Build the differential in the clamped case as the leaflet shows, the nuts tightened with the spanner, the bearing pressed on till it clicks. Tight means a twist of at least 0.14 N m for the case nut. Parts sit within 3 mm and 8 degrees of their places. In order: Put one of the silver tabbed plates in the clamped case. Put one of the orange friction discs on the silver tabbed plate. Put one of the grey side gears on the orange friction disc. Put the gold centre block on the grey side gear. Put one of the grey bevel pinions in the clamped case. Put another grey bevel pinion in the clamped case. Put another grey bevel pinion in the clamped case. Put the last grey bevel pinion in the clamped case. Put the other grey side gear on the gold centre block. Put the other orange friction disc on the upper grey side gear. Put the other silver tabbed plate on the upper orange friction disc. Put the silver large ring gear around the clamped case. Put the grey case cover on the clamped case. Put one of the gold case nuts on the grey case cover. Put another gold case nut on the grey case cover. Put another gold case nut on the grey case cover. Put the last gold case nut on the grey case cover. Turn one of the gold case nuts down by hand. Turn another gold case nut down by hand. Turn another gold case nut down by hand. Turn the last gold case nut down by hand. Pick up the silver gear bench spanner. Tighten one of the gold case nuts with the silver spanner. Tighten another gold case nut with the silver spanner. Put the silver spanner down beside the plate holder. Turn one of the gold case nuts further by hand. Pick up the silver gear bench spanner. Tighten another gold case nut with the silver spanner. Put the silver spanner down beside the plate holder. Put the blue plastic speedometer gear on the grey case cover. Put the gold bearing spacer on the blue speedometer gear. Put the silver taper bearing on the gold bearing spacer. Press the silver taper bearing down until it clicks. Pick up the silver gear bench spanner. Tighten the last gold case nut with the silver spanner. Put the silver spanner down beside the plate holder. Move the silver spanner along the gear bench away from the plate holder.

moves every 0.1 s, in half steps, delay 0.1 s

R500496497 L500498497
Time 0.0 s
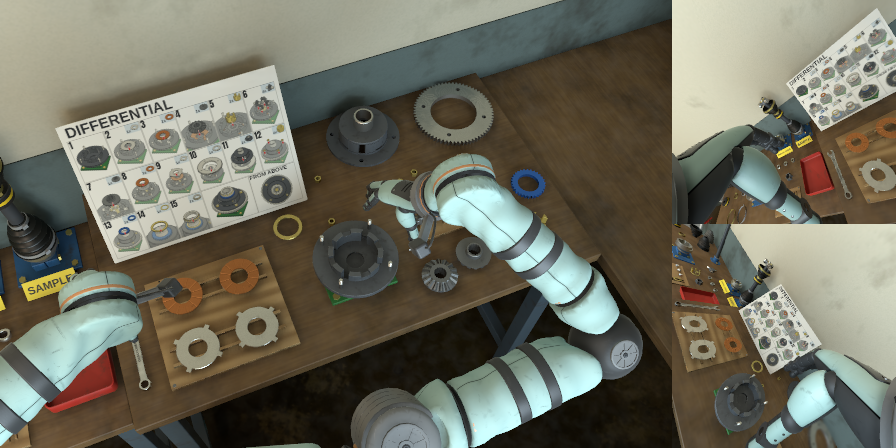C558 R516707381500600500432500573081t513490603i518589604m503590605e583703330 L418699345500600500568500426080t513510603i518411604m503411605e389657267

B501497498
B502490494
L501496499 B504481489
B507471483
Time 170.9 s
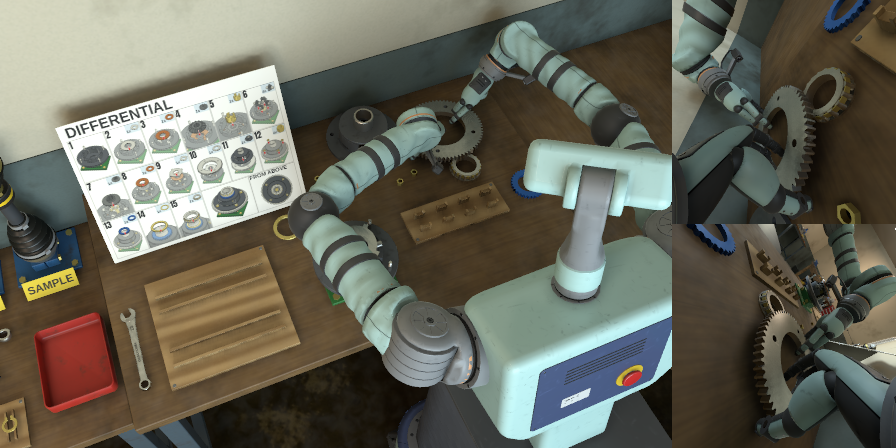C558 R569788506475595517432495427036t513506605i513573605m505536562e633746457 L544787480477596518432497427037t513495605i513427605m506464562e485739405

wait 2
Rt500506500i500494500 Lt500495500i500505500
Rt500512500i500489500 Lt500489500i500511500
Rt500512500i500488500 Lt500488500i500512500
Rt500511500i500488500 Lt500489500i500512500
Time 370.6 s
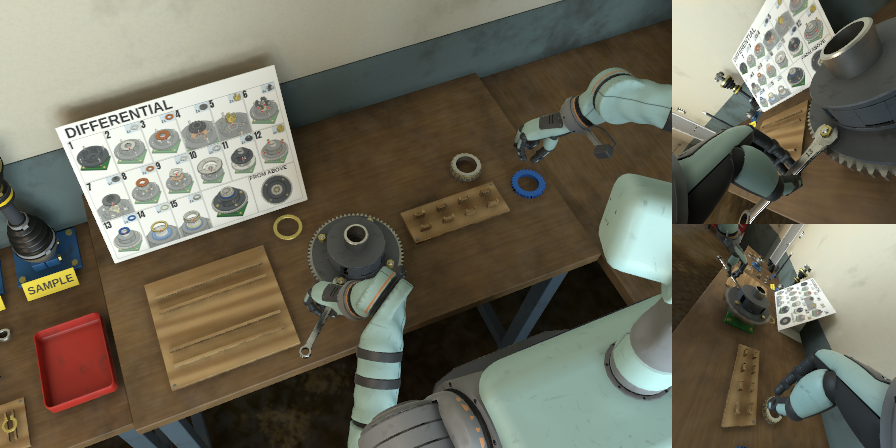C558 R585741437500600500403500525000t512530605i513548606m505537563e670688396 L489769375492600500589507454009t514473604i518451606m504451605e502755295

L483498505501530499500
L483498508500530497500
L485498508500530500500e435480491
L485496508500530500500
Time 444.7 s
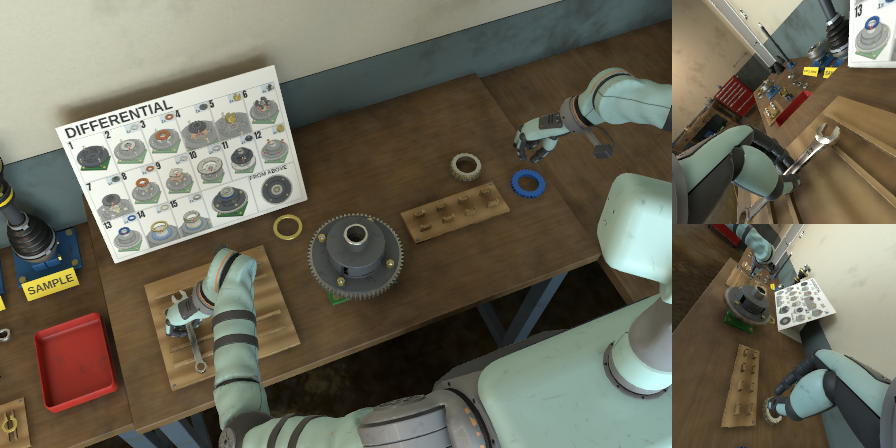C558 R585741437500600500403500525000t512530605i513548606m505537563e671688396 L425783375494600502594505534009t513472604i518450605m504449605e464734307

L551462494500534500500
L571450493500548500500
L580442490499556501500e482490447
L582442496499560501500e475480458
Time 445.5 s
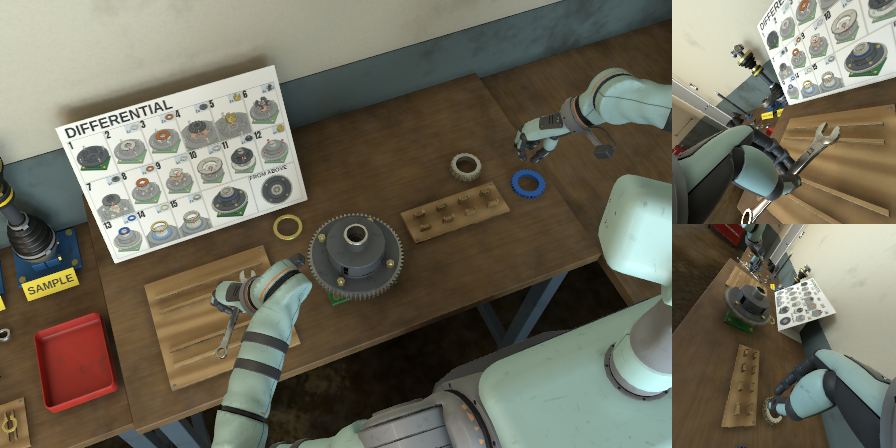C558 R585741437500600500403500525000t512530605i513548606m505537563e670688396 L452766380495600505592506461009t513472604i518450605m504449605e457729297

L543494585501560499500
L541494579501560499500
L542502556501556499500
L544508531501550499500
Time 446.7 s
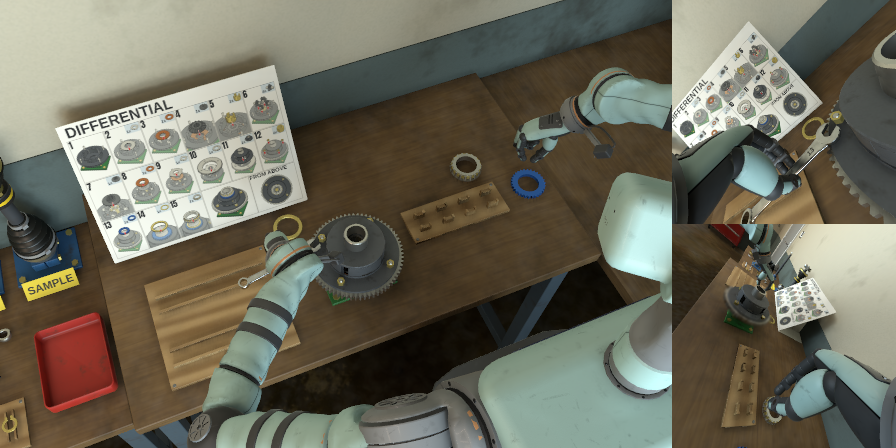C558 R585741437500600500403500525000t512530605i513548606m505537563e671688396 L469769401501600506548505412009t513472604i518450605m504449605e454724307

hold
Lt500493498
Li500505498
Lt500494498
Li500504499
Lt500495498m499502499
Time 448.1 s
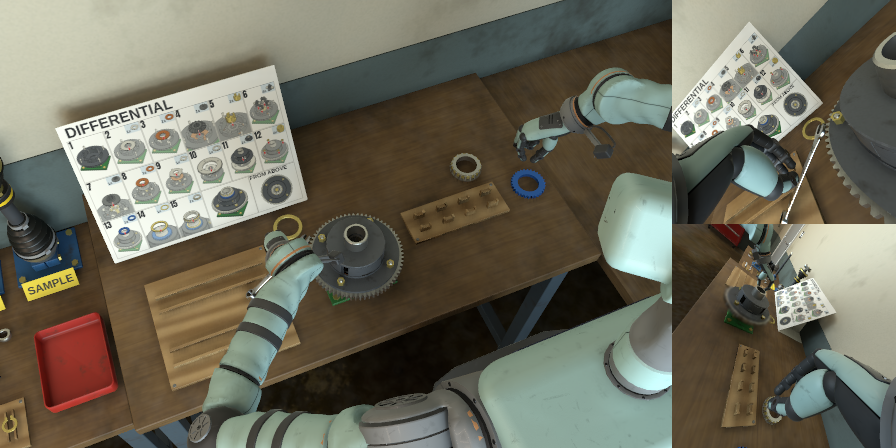C558 R585741437500600500403500525000t512530605i513548606m505537563e671688396 L469769401500600507548506412003t513468602i518453604m503452605e454724307

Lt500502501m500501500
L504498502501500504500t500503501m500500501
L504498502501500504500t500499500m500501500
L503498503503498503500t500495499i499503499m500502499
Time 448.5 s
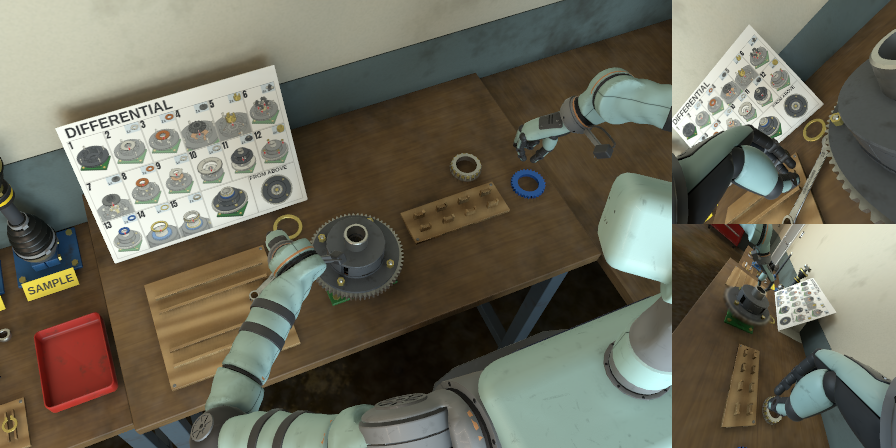C558 R585741437500600500403500525000t512530605i513548606m505537563e671688396 L470769402497600508548508413005t513470604i518452605m503452605e455725308

Lt500500501i500501500m500500499
Li500499500m500499500
Lt500503501i500497501m500498501
L496500496500496500500t500507500i500492500m500493500
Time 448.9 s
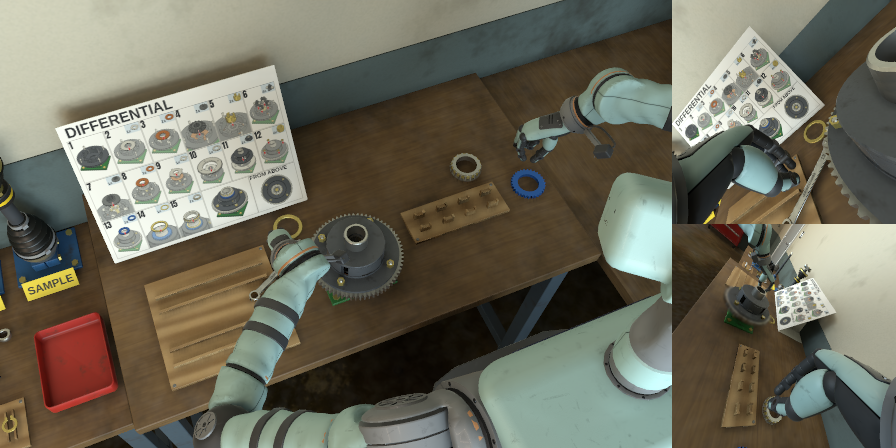C558 R585741437500600500403500525000t512530605i513548606m505537563e671688396 L470769402496600509548510413005t513469605i518452605m503452605e456726308

L489504491499490499500t500512500i500488500m500488500
L476514482499478499500t500516500i500485500m500484500
L462524472496466498500
L454530466495458497500
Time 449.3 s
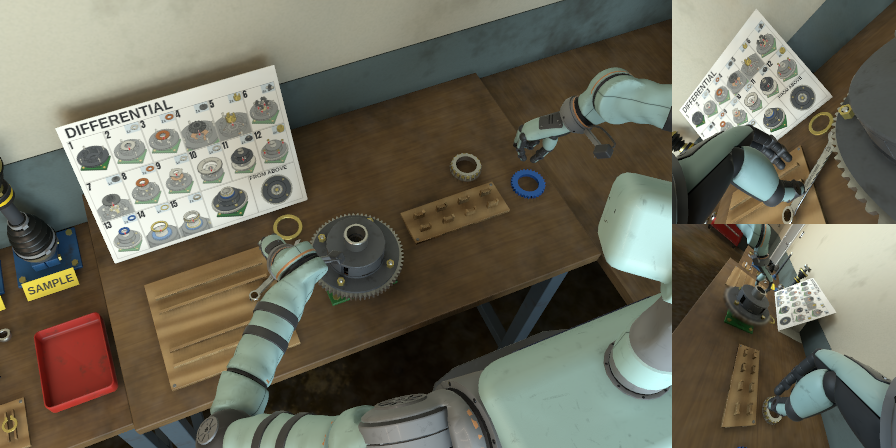C558 R585741437500600500403500525000t512530605i513548606m505537563e671688396 L465773399497600506562507422035t513484605i518437605m503436605e457728306

L451530466495456497500
L461524471496464498500i500499500
L474516480497476500500
L485508489499488501500
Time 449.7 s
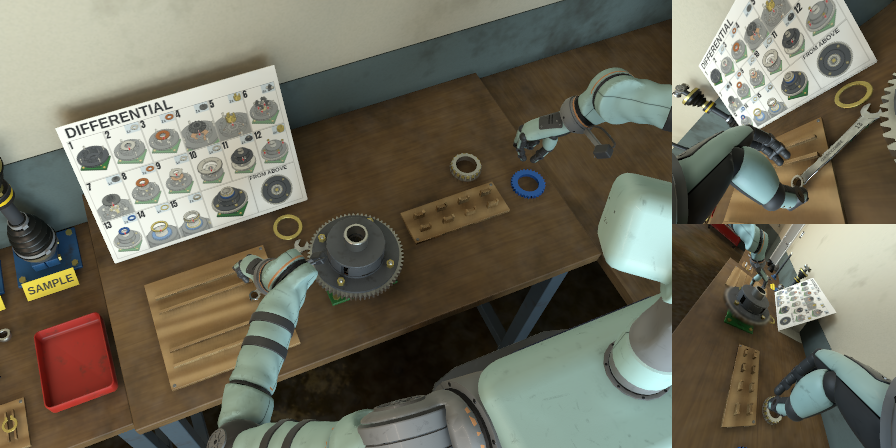C558 R585741437500600500403500525000t512530605i513548606m505537563e671688396 L456779393498600503580503441039t513487605i518435605m503434605e460732304

hold
hold
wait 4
L500504497
L497512497500502500500
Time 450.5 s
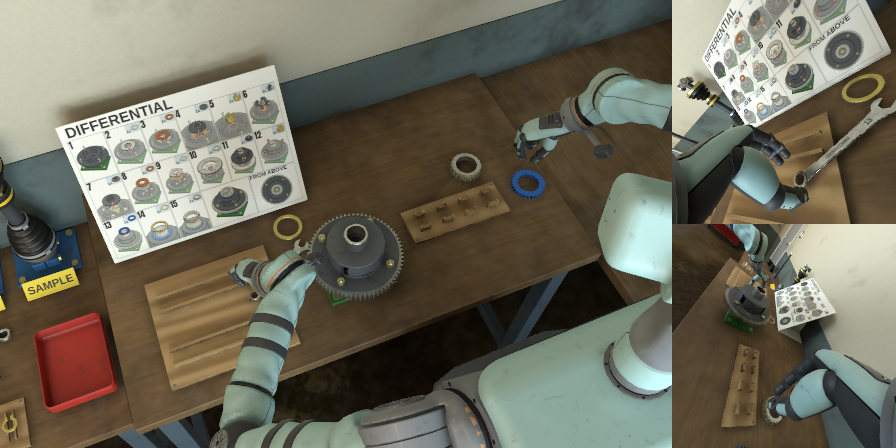C558 R585741437500600500403500525000t512530605i513548606m505537563e671688396 L456779393497600502581504442040t513487605i518435605m503434605e461732304

L496518496500504500500
L497520497500504500500
L497516497
L500512497500502500500e497496503
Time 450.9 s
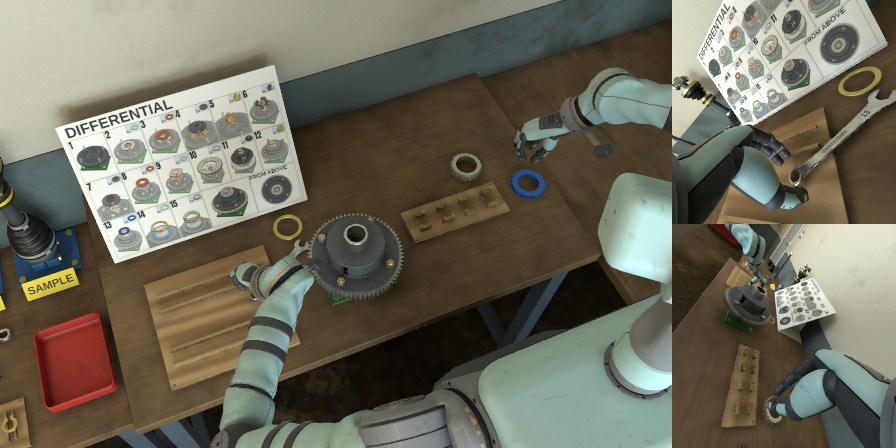C558 R585741437500600500403500525000t512530605i513548606m505537563e671688396 L455784392497600502580504440040t513487605i518435605m503434605e461732304

L501508499
L499506499
hold
hold
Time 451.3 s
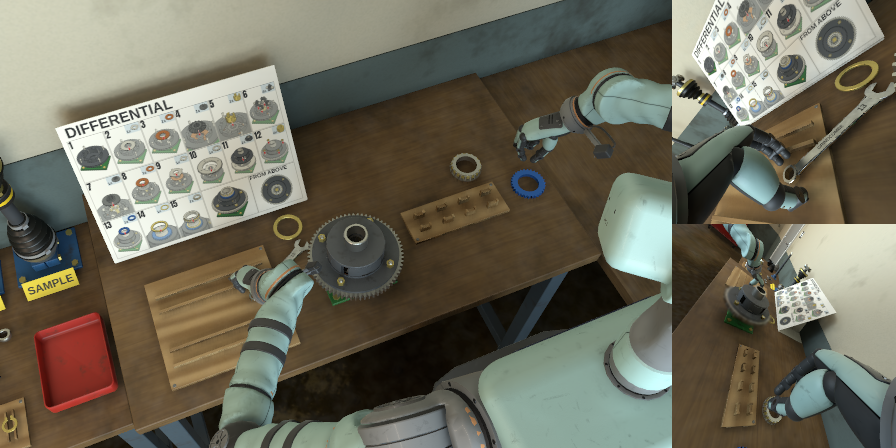C558 R585741437500600500403500525000t512530605i513548606m505537563e671688396 L455786392497600502579504439040t513487605i518434605m503434605e460732304

hold
Lt500494500i500506500m500505500
Lt500488500i500511500m500511500
Lt500488500i500512500m500512500
Lt500498500i500502500m500501500
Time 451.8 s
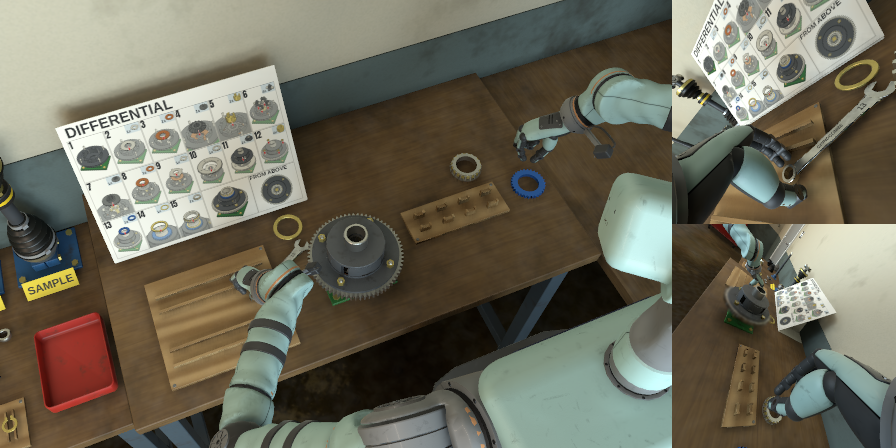C558 R585741437500600500403500525000t512530605i513548606m505537563e671688396 L455786392497600502579504439025t513479605i518442605m503441605e460732304

Lt501491497i500506498m500502499
Lt500497500i500503500m500504500
Lt500496499i500504500m500503500
Lt501491497i500507498m500503499
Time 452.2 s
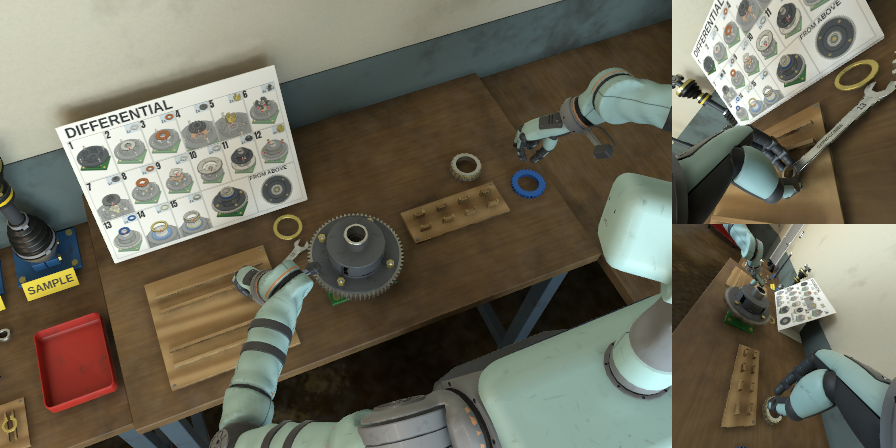C558 R585741437500600500403500525000t512530605i513548606m505537563e671688396 L455786392497600502579504439016t513475604i518446605m503446605e460732304

Lt501487495i499509496m500503498
Lt501488496i499508497
Lt502487496i499508497m501505498
hold
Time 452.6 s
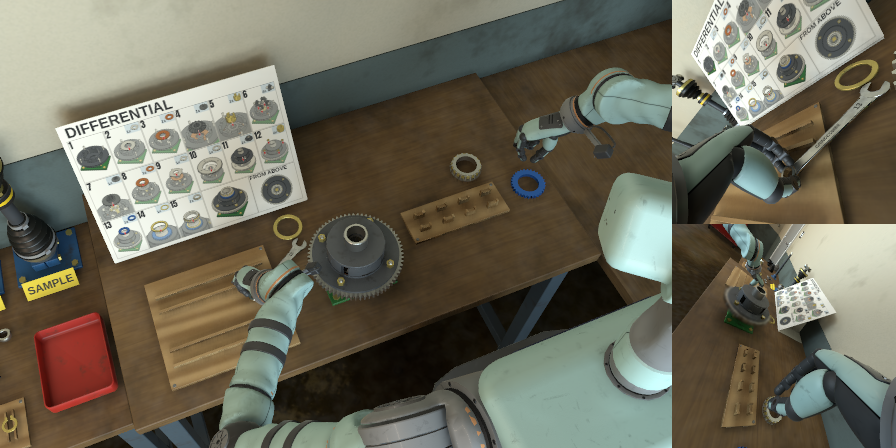C558 R585741437500600500403500525000t512530605i513548606m505537563e671688396 L455786392497600502579504439013t512473603i517448604m503446605e460732304

Lt502487496i500509498
hold
Lt502486495i500509497m500506498
hold
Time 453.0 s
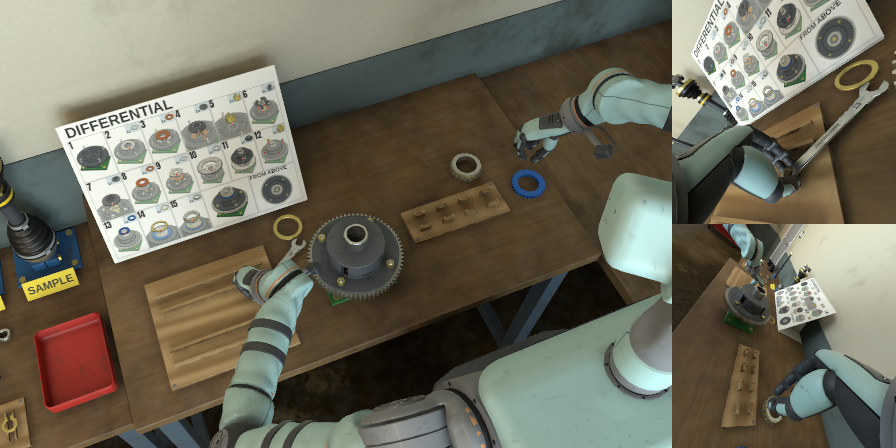C558 R585741437500600500403500525000t512530605i513548606m505537563e671688396 L455786392497600502579504439012t513472603i518449605m504446605e460732304

hold
L501494499
L501488499
L500482497
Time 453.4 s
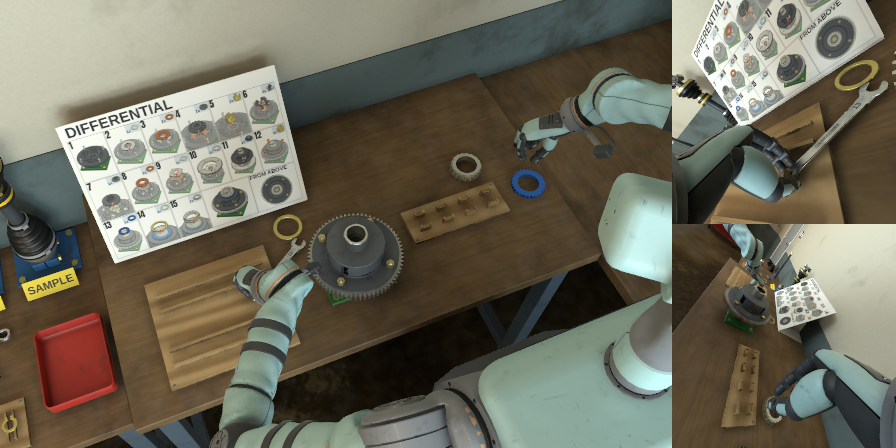C558 R585741437500600500403500525000t512530605i513548606m505537563e671688396 L455786392497600502579504439011t513472603i518450604m504446605e460732304

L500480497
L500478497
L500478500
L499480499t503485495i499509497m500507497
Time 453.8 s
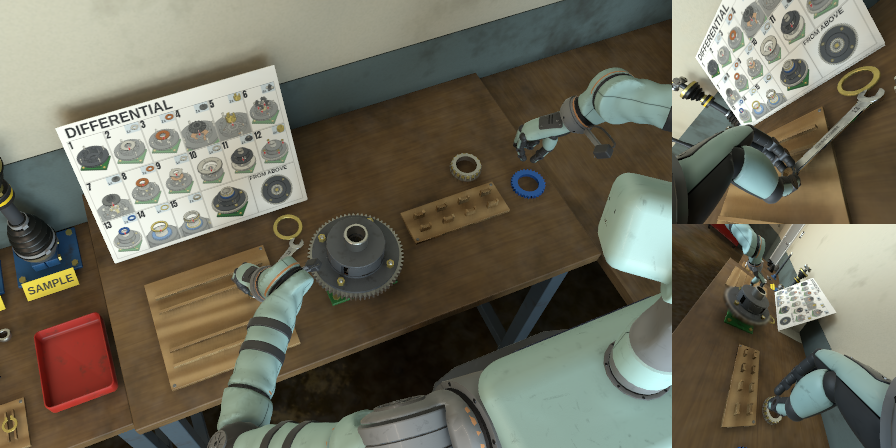C558 R585741437500600500403500525000t512530605i513548606m505537563e671688396 L455782392497600502579504439011t513472603i518450604m503446605e460731303

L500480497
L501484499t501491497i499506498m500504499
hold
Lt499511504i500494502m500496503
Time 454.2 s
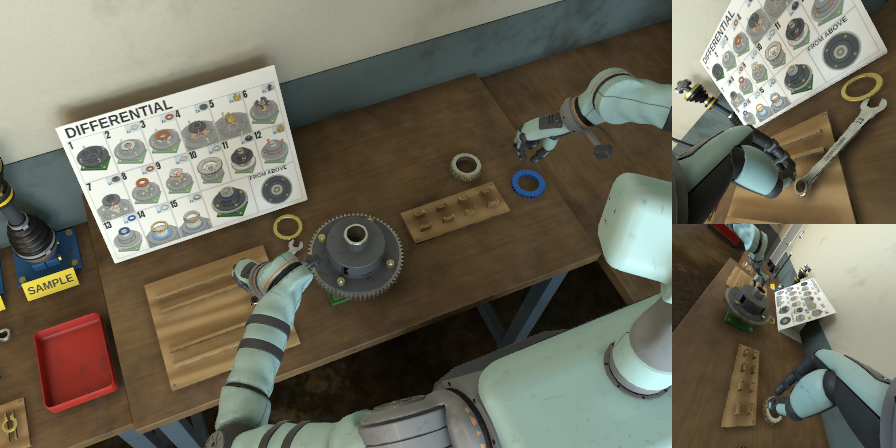C558 R585741437500600500403500525000t512530605i513548606m505537563e671688396 L455779392497600502579504439000t514462601i517455603m504453602e459731303

Lm500495503
hold
hold
hold
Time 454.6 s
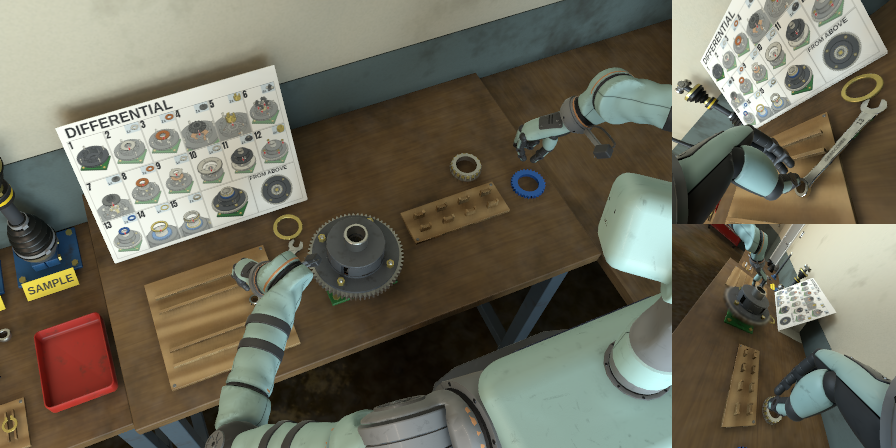C558 R585741437500600500403500525000t512530605i513548606m505537563e671688396 L455779392497600502579504439010t513472604i517449605m504449605e459731303

L499502490500490500500t500504500i500496500m500496500
L497504481500482500500t500509500i500490500m500491500
L498502486500486500500t500512500i500488500m500489500
L500500494t500509500
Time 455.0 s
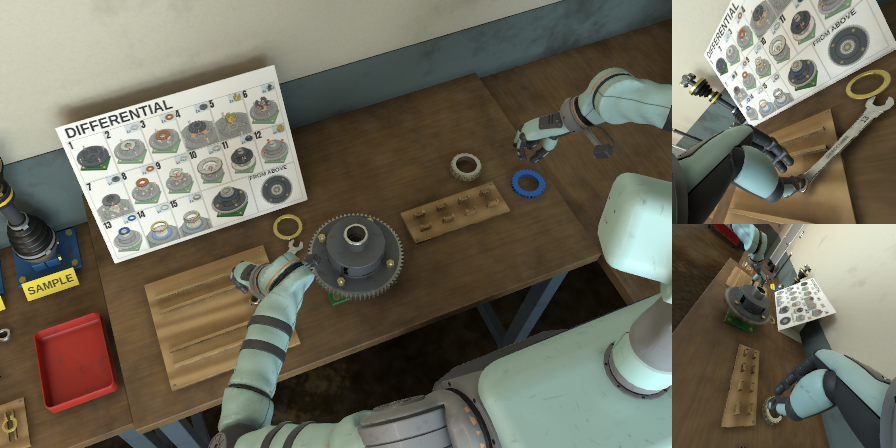C558 R585741437500600500403500525000t512530605i513548606m505537563e671688396 L454780390497600502584503446023t513478604i517443605m504443605e461732303

hold
Lm500498500
hold
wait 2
L500508497
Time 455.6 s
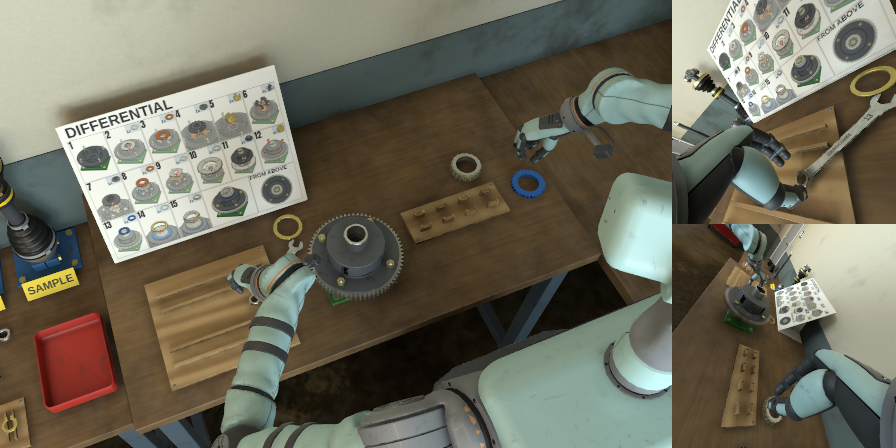C558 R585741437500600500403500525000t512530605i513548606m505537563e671688396 L454780390497600502585503447036t513485604i517436605m503436605e461733303

L500518497
L501522499
L501520499
L499514499
